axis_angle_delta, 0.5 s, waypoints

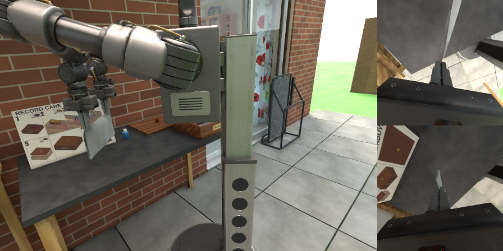R 481 -150 234, 0 0 -100, -100 -6 0, 2. L 471 47 233, 1 0 -100, -100 -6 -1, 2. Base. Camera -5 763 491, 10 -93 -35, -99 -8 -7

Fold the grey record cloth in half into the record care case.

right position: 0.5 -1.0 0.0; rotation: 0.00 -0.02 1.00 19.1; gripper: 0.6
left position: -6.0 -2.4 0.0; rotation: 0.00 0.01 1.00 19.9; gripper: 0.5
base: 0.1 0.0 0.0
